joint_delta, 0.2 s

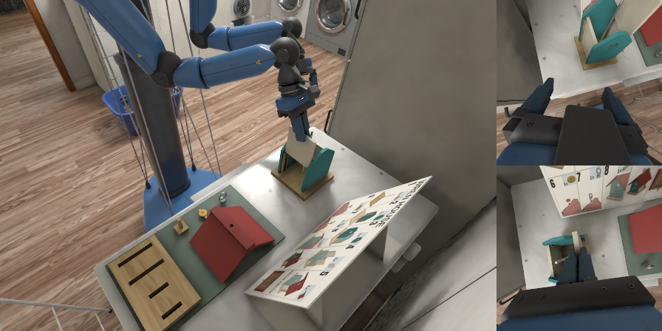R joints -38 26 83 -18 -89 -141, 583 86 1060, 46 -4 -89, -8 -100 0, 8. L joints 31 -14 121 34 -84 -55, 431 281 1021, 57 -30 -76, -47 -88 0, 94. Torso joints 833. Base. Camera 903 -462 1605, -47 49 -74, 71 71 2

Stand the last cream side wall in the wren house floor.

R499497497500506503492 B500500500
